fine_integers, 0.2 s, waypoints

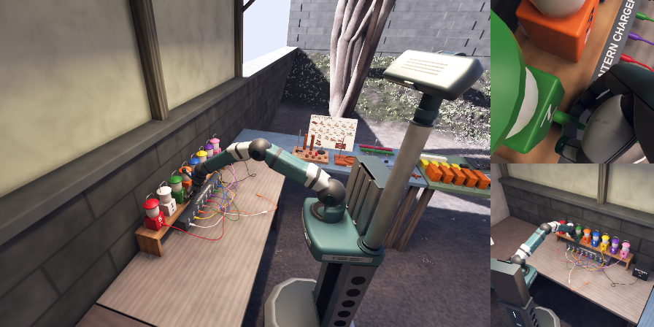R 751 -219 906, 57 42 -71, -20 -76 -62, 0, tips 18 36 106, 18 57 108, 6 45 63. Base. Camera 374 784 1752, 4 -86 -51, -100 -6 2
75115,-21927,90566,-24129,5160,-6743,0,1791,3627,10591,1836,5737,10810,639,4517,6336,0,0,0

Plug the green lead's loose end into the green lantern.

76114,-21878,90861,-24130,5076,-6758,53,2264,6213,8698,2543,3207,8780,643,4444,6313,0,0,0
